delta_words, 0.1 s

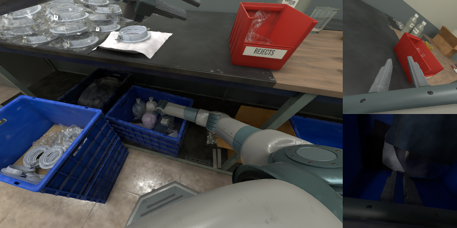R 7 807 536, 24 97 4, 34 -12 93, 18. L 47 68 434, 78 31 54, 58 -67 -46, 40. Camera 1105, 0 77 64, 100 0 0

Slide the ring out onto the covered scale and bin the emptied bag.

R right 10 down 33 near 19 tipnear 4 tipright 4 close 3 L right 0
